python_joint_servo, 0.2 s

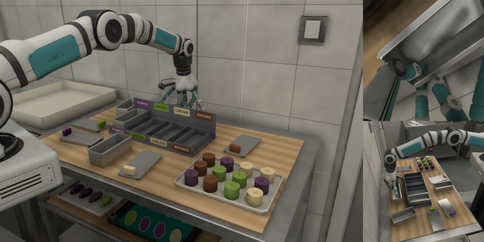R joints -12 68 41 1 62 -3, 813 171 66, 13 4 -99, 96 24 14, 0, tips 0 -10 145, 108 -35 133, 4 2 149, -6 3 145, -104 -34 137. Torso joints 713. Base. Camera -31 -641 492, 65 65 -39, 70 -71 -2
arm.servo_j([-0.209, 1.191, 0.724, 0.025, 1.088, -0.046])
arm.gripper.move(0.000)
arm.move_thumb(0.000, -0.010, 0.145)
arm.move_index(0.108, -0.035, 0.133)
arm.move_middle(0.004, 0.002, 0.149)
arm.move_ring(-0.006, 0.003, 0.145)
arm.move_little(-0.104, -0.034, 0.137)
torso.move(0.713)
base.move(0.000, 0.000, 0.000)

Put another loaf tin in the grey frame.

arm.servo_j([-0.210, 1.132, 0.730, 0.019, 1.137, 0.047])
arm.gripper.move(0.014)
arm.move_thumb(0.000, 0.010, 0.131)
arm.move_index(0.102, -0.033, 0.138)
arm.move_middle(-0.013, -0.017, 0.132)
arm.move_ring(0.008, -0.011, 0.131)
arm.move_little(-0.099, -0.032, 0.141)
